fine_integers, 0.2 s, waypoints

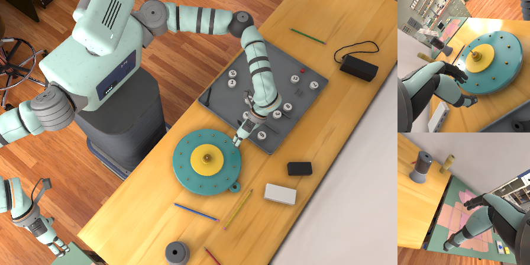R 361 -481 262, 1 0 -100, 94 -34 1, 81, tips 13 -10 103, 18 89 104, 3 90 105. L 578 135 108, 0 0 -100, -2 100 0, 40, tips 13 -13 104, 20 -66 106, 6 -66 105. Base. Camera 718 -310 1198, -23 31 -92, 79 61 1
36117,-48126,26232,25676,18082,118,8060,1261,-1035,10330,1783,8899,10428,339,8963,10528,57814,13499,10824,-247,31386,-11,4042,1286,-1303,10445,1959,-6612,10563,553,-6598,10515,0,0,0

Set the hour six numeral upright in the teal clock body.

36114,-48158,26216,25682,18079,114,8060,1258,-1031,10331,1785,8896,10429,337,8960,10529,60374,18783,9978,-2299,31311,3,4056,1307,-1323,10445,1957,-6632,10565,548,-6557,10509,-11,-5,-2
